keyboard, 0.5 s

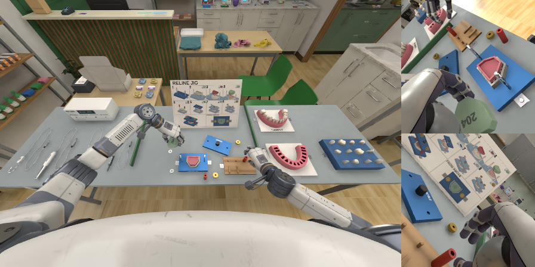R 245 622 298, 4 91 42, -27 -40 88, 28, tips 15 25 124, 24 68 125, 6 68 125, -10 40 66, -21 39 60. L -139 605 376, 0 100 1, -99 0 16, 52, tips 15 -11 124, 24 -78 125, 6 -78 125, -10 -42 56, -22 -42 51. Base. Head 0 54. Camera 713, 0 81 58, 100 0 0

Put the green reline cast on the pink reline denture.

R> x1 L> d37 r22 s29 e32 x15
